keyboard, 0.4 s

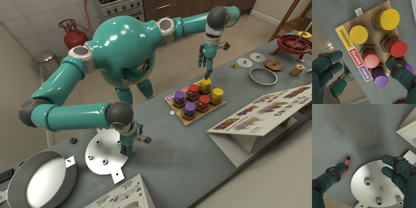R -119 562 202, -1 100 1, -39 1 -92, 62, tips 0 -40 145, 12 38 146, -12 39 147. L 209 483 533, 1 100 -4, 2 -4 -100, 75, tips 0 47 145, 12 -45 147, -12 -46 147. Base. Camera 1464, -5 82 58, 100 6 0

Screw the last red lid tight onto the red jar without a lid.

L> d13 r18 w7 q5 x1
